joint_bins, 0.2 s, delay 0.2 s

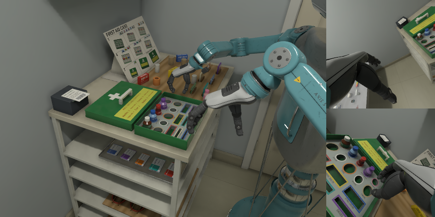R joints 66 43 -62 108 38 -83 61, 554 -198 103, 1 1 -100, 100 -7 0, 34, tips 15 22 125, 21 71 125, 4 71 125. L joints 88 75 -51 127 77 -91 48, 441 321 293, 0 0 -100, -100 0 0, 96, tips 15 12 123, 21 -106 124, 4 -106 125. Torso joints 295. Base. Camera 526 837 680, 8 -83 -55, -99 -12 4

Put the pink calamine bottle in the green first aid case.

119 158 133 148 149 151 101 90 128 128 128 128 128 128 128 128 128 128 128 128 128 128 128 128 255 128 128 128 128 128 128 128 128 128 128 128 128 128
